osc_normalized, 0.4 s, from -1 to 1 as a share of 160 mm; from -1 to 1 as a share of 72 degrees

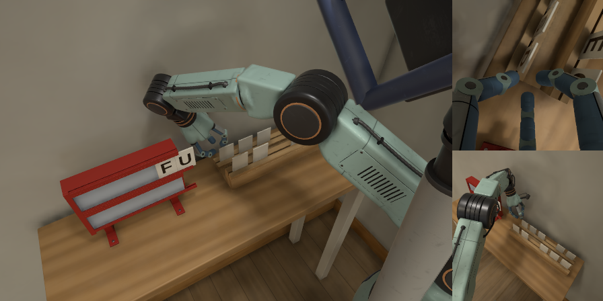R 484 343 106, 11 -45 -89, -97 -24 0, 24, tips 0 -20 146, 18 10 146, -17 10 146. Base. Camera -154 444 765, 67 -14 -73, -25 -97 -5

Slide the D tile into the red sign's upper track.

[0.010, -0.024, -0.089, 0.000, 0.000, 0.000, 0.66, 0.000, 0.000, 0.000, 0.000, 0.000, 0.000, 0.000, 0.000, 0.000, 0.000, 0.000, 0.000]
